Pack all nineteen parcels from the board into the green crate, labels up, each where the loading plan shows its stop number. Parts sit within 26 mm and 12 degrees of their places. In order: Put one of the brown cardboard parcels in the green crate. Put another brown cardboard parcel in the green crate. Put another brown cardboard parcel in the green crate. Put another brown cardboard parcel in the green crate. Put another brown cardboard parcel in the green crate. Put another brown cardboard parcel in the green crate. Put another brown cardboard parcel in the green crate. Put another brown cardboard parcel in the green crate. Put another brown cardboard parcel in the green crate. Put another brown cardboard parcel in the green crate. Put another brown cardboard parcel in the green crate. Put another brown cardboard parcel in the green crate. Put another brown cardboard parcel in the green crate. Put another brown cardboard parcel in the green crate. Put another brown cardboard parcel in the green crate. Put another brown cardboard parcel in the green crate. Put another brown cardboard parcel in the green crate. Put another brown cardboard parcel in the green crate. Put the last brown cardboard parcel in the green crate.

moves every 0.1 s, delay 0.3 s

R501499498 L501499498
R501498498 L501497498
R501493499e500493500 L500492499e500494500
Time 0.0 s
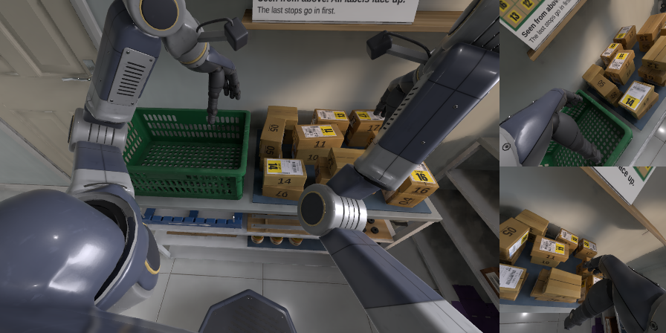C549 R573562340500600500541500591096t515488623i521606624m504606625r487607622l472604602e536577292 L484558352500600500459500409096t515512623i521394624m504394625r487393622l472396602e418562329 E524549

R500486499e500486500 L500486499e500487500
R500479498e501480500 L500479498e500481500
R500475498e501476501 L501474498e501476501
R501475498e501476501 L501474498e501476501
R501478498e501479500 L501478498e501480500
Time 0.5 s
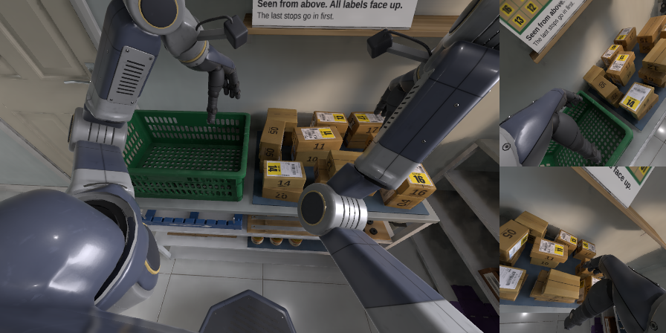C549 R573562340500600500541500591096t515488623i521606624m504606625r487607622l472604602e536576292 L484557352500600500459500409096t515512623i521394624m504394625r487393622l472396602e418561329 E524549

R501478499e501479500 L500479499e501480500
R501477499e500477500 L500477499e500478500
R500477498e500478500 L500477498e500478500
R500477498e500479500 L501477498e501479500
R501478498e500479500 L501478498e501479500
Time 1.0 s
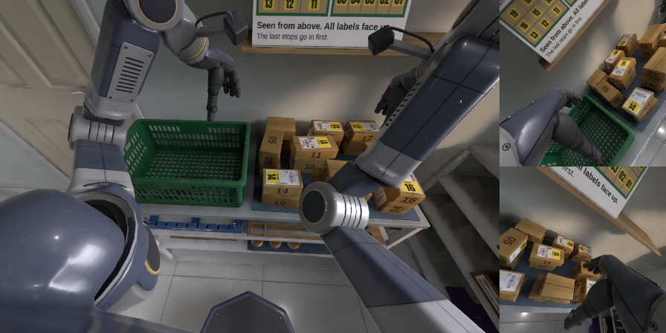C549 R573561340500600500541500591096t515488623i521606624m504606625r487607622l472604602e536575293 L484556352500600500459500409096t515512623i521394624m504394625r487393622l472396602e419560329 E524549

R501479498e500480500 L501479498e500480500
R500480498e500481500 L501480498e500481500
R500481499e500482500 L500481498e500482500
R501484499e500484499 L500483498e500484500
R501489498e500488498 L501488498e499488499
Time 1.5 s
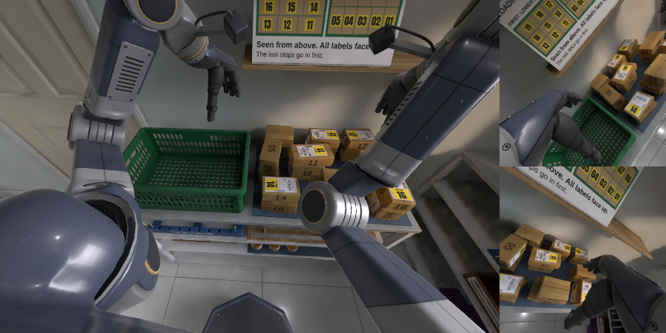C549 R573560340500600500541500591096t515488623i521606624m504606625r487607622l472604602e536575293 L484556352500600500459500409096t515512623i521394624m504394625r487393622l472396602e419560329 E524549

hold
hold
hold
hold
hold
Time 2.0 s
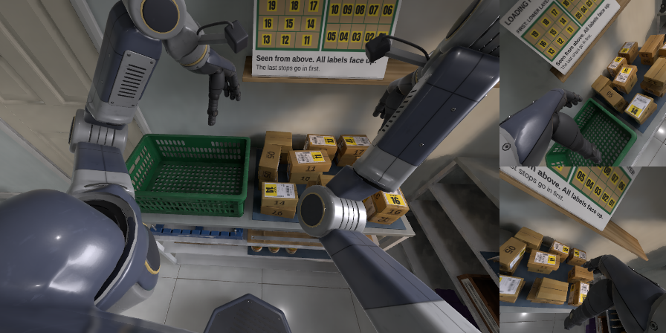C549 R573563340500600500541500591096t515488623i521606624m504606625r487607622l472604602e536578292 L484559352500600500459500409096t515512623i521394624m504394625r487393622l472396602e418562329 E524549

E497500
E479501
E450503
E424504
E414504
E427504
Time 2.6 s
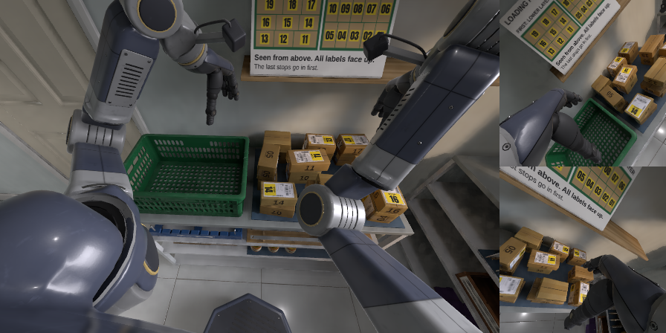C549 R568563343500600500536500593096t515488623i521606624m504606625r487607622l472604602e533577294 L478558351500600500463500407096t515512623i521394624m504394625r487393622l472396602e414562325 E522549

hold
hold
hold
hold
L501499499
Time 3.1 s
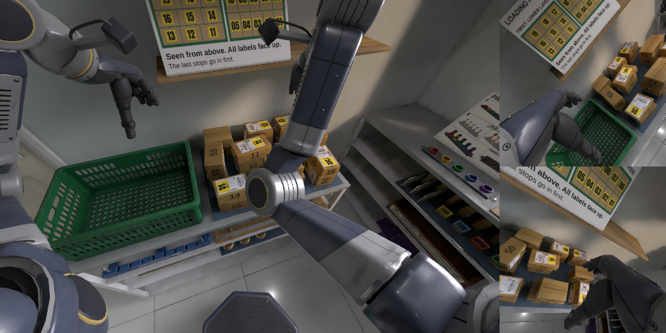C550 R524562361500600500501500600096t515488623i521606624m504606625r487607622l472604602e509577302 L438558336500600500499500400096t515512623i521394624m504394625r487393622l472396602e386562289 E501550

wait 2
Li500499500
Lt500505498i500493497m500497498r500499500
Lt500513493i500485492m500489494r500493496l500497498
Lt500519488i500480487m500483489r500487492l499491494
Lt500519487i500482486m500483488r500484489l498483486
Lt498512489i500489490r500484488l498483484
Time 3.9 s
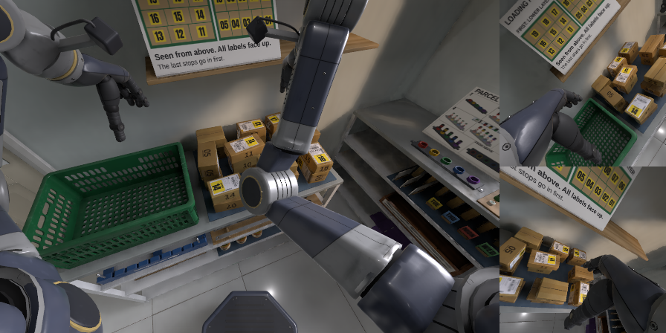C550 R523562361500600500500500600096t515488623i521606624m504606625r487607622l472604602e508577302 L436558335500600500500500400096t515517621i521389622m504390623r487391621l472395602e386562288 E500550

Lt500506493i500494493m500492493
Lt500502497r500493494l499494493
Lr500497497
Ri500501500
Rt500495498i500507497m500503498r500501499
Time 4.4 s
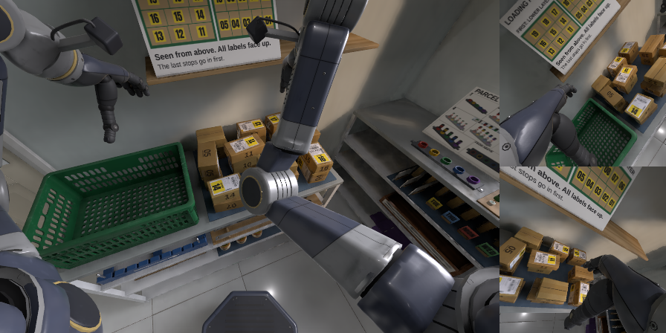C550 R523562361500600500500500600096t515488623i521606624m504606625r487607622l472604602e508577302 L436558335500600500500500400096t515536606i521371607m504371609r487371606l470376585e386561288 E500550

Rt498487494i500516491m500511494r500507496l500503498
Rt499481489i500518489m500519488r500514492l499509493
Rt502481485i500519485m500519486r500516490l498517486
Rt501488489r500516488l498518483
Ri500503494m500507494l498513487
Rt499498498i500503497r500507494
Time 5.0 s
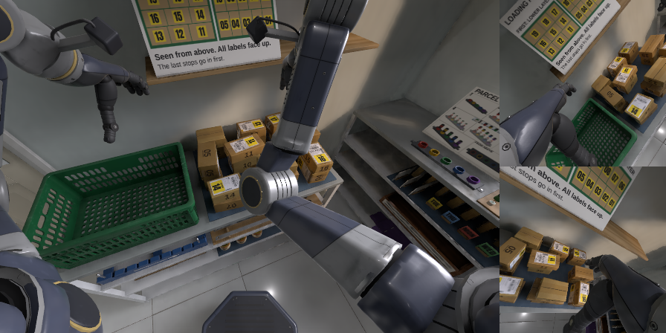C550 R523562361500600500500500600096t514472615i521619618m504621617r487617616l472609599e508577302 L436558335500600500500500400096t515536606i521370607m504370608r487369604l469375583e386561288 E500550

Ri500502498m500501499r500503497l499502497
R503503500t500505504i500494505m500493506r500492507l502493508 L499503497501500500500
R507511502t500512509i500487510m500488510r500487510l502489511e496505496 L494512495502500500500e490508483
R512522505500501500500i500487510m500488510r500487510l502488511e492509491 L487523492503500500500
R517532508t500509506i500488508m500487508r500489507l501495504e489511487 L480533488504500500500
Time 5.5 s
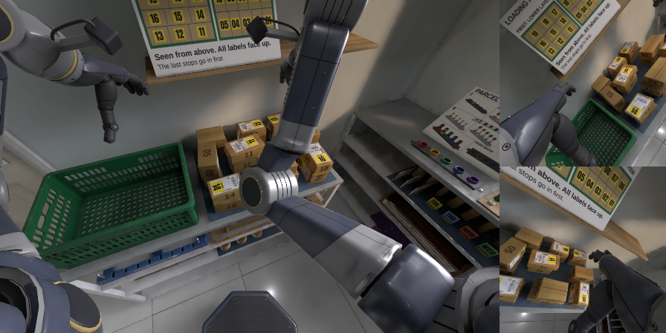C550 R523562361500600500500500600096t515464607i521629608m504630608r487631605l470624585e508577302 L436558335500600500500500400096t515536606i521370607m504370608r487369604l469375583e385562287 E500550

R520540510500501500500t500506504i500494504m500494504r500495503l500496503e491514487 L477540487505500500500
R522543511500502500500i500496503m500495503r500496503l500498502e499521490 L476543486506500500500
R523543511t500504502i500498501r500498501e508526494 L476544486506500500500
R524543511501502500500t500503502i500498501m500499500e511525495 L476544486505500500500
R523543511t500505501i500493502m500496501 L476543486505500500500
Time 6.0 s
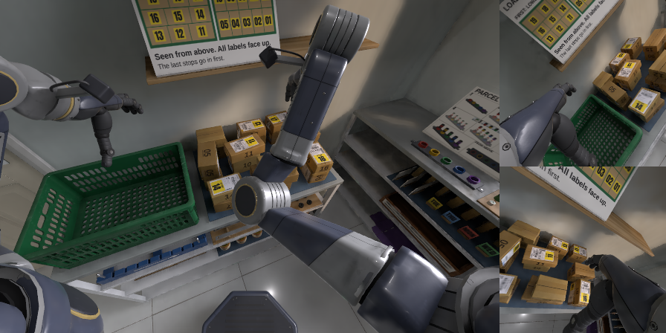C550 R530578366500600499501501600096t515478617i521613620m504614621r487614618l472611597e505584297 L426574331500600507500507400096t515537606i521370607m504370608r487369604l469375583e380583268 E500550

R522542511500502500500t500497499i500501500m500499500 L476543486506500501500
R522542511t500500501i500502499 L476544486506500501500
R522543511501501500500t500499501m500502500 L476543486505500500500
R522543511501502500500m500501500 L478539488505500500500e566543480
R522542512 L482531490504500501500e562535497
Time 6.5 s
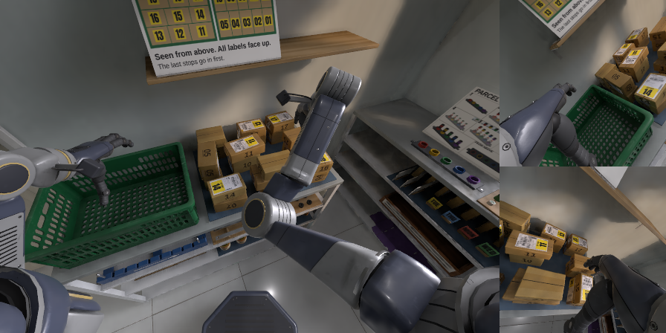C550 R542602373500600499505501600096t515481619i521610622m504610623r487612619l472610599e512597295 L412599325500598518500518402096t515537606i521370607m504370608r487369604l469375583e397614239 E500550

R520539511 L489522493502500501500e545521504
R516531508501501500500 L495511496e520508503
R511520504 Le504502501
R505509501500501500500 L500499498500500500500
hold
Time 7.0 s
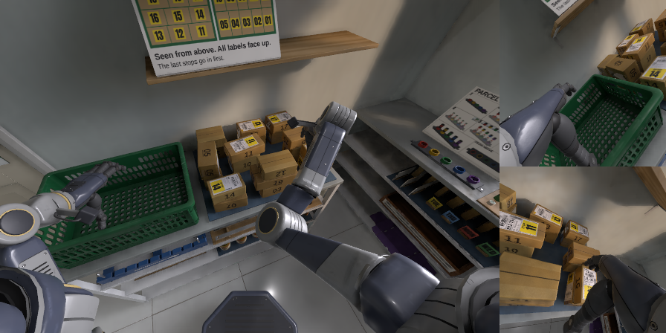C550 R553624379500600499507501600096t515482621i521611621m504612622r487612618l472610599e518605293 L402616320500597525500525403096t515537606i521370607m504370608r487369604l469375583e423629235 E500550

hold
hold
hold
hold
R501499498 L502499498
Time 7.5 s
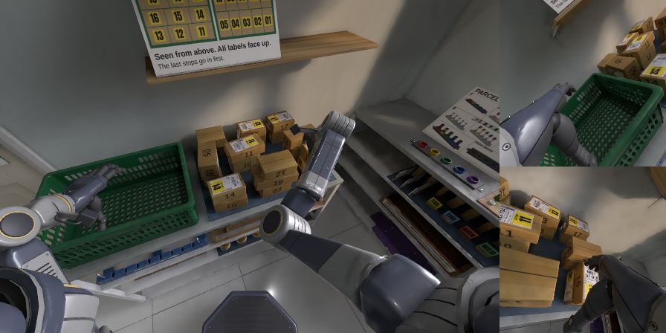C550 R555628380500600500508500600096t515482621i521611621m504612622r487612618l472610599e519605293 L402616320500597525500525403096t515537606i521370607m504370608r487369604l469375583e423629235 E500550

hold
R501499498 L501499498
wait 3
B504504507
B512511521
B522520537
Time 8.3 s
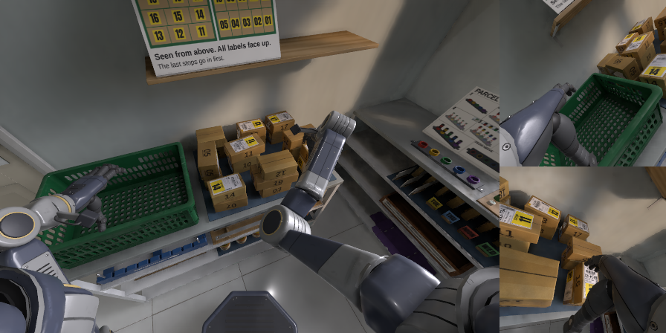C550 R555628380500600500508500600096t515482621i521611621m504612622r487612618l472610599e519605293 L402616320500597525500525403096t515537606i521370607m504370608r487369604l469375583e423629235 E500550

B530528551
B535534561
B537537566
B537537566
B534534561
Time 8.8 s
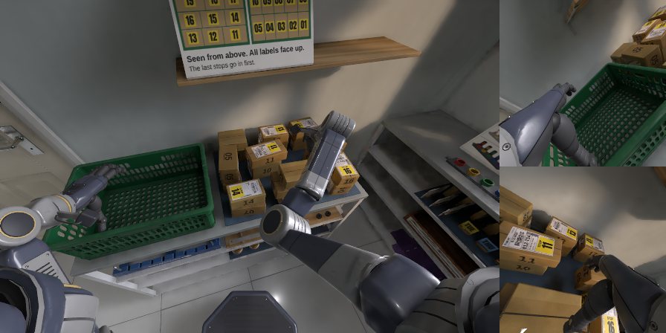C550 R554628380499600500508500600096t515482621i521611621m504612622r487612618l472610599e518605293 L402616320500597525500525403096t515537606i521370607m504370608r487369604l469375583e422629235 E500550

B529529552
B521521539
B512511522
hold
hold
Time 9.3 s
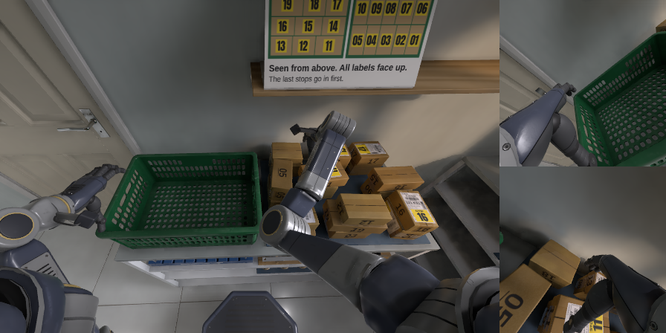C550 R555628379500600499508501600096t515482621i521611621m504612622r487612618l472610599e521605291 L403616319500597525500525403096t515537606i521370607m504370608r487369604l469375583e425629234 E500550

hold
hold
hold
hold
hold
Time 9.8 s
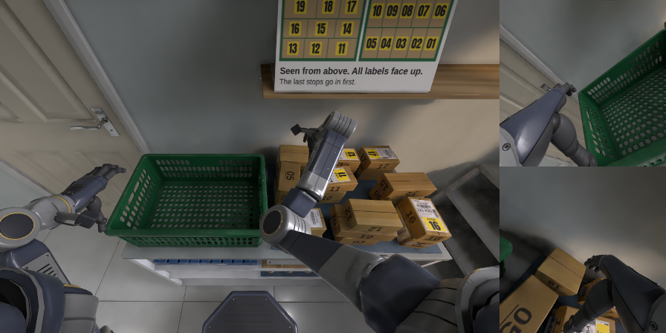C550 R555628380500600500508500600096t515482621i521611621m504611622r487612619l472610599e518606293 L402615320500597525500525403096t515537606i521370607m504370608r487369604l469375583e422629236 E500550

hold
hold
hold
R500495500507500500500
R499491501513500500500
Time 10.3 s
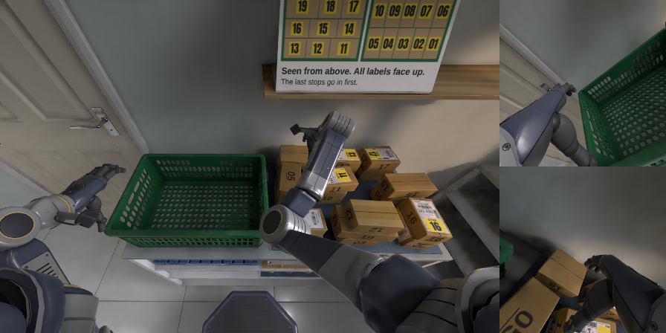C550 R555628380500600500508500600096t515482621i521611621m504612622r487612618l472610599e519605293 L402616320500597525500525403096t515537606i521370607m504370608r487369604l469375583e423629235 E500550

R497495508513500500500
R495504519509500500500
R493517529500500500500
R493527533491500500500
R494526529488501500500
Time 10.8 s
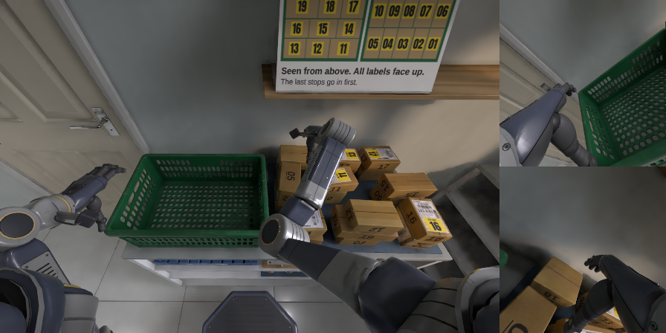C550 R553627385500599516508484598096t515482621i521611621m504611622r487612618l472610599e519609289 L402616320500597525500525403096t515537606i521370607m504370608r487369604l469375583e423629235 E500550

R495520520490501500500
R498509509495500500500
hold
R501499498
hold
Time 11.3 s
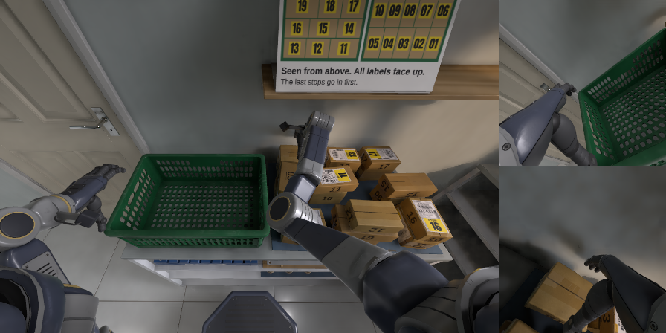C550 R550638397500600500508500600096t515482621i521611621m504611622r487612618l472610599e524601299 L402616319500597525500525403096t515537606i521370607m504370608r487369604l469375583e423629235 E500550

hold
hold
R501500499
hold
R500500499
